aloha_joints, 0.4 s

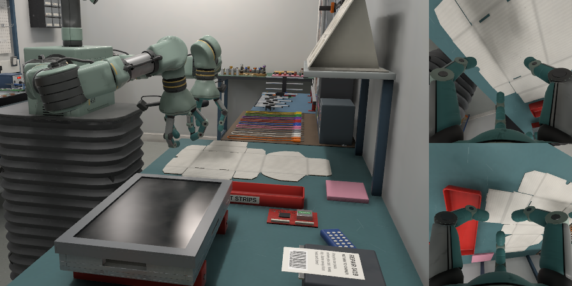R joints 92 57 -78 113 -114 108 127, 455 -245 120, 6 23 -97, 25 94 24, 43, tips 0 -30 132, 25 15 132, -25 15 132. L joints 90 13 -75 97 -136 133 36, 459 6 113, -2 0 -100, 100 0 -2, 92, tips 0 54 147, 47 -27 147, -46 -27 147. Torso joints 269. Base. Camera 755 -1368 404, -18 95 -24, 98 19 1
[1.565, 0.228, -1.311, 1.695, -2.376, 2.316, 0.625, 0.65, 0.000, 0.054, 0.147, 0.047, -0.027, 0.147, -0.046, -0.027, 0.147, 1.608, 0.997, -1.356, 1.971, -1.986, 1.891, 2.221, 0.30, 0.000, -0.030, 0.132, 0.025, 0.015, 0.132, -0.025, 0.015, 0.132, 0.269, 0.000, 0.000, 0.000]

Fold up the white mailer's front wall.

[1.405, 0.247, -1.362, 1.735, -2.460, 2.190, 0.694, 0.65, 0.000, 0.054, 0.147, 0.047, -0.027, 0.146, -0.047, -0.027, 0.146, 1.497, 1.014, -1.367, 2.001, -2.030, 1.792, 2.260, 0.30, 0.000, -0.030, 0.132, 0.025, 0.015, 0.133, -0.026, 0.015, 0.133, 0.269, 0.000, 0.000, 0.000]
